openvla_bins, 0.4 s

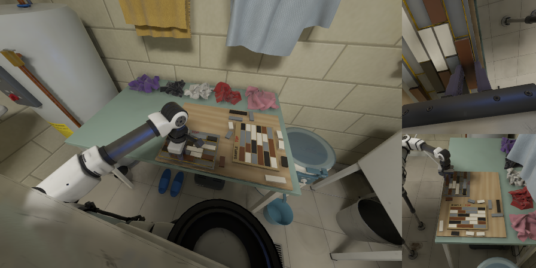R -81 90 576, 0 66 75, -23 73 -64, 22. Base. Camera 1321, 0 -66 -76

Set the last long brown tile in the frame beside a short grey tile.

128 131 131 128 128 128 88 128 128 128
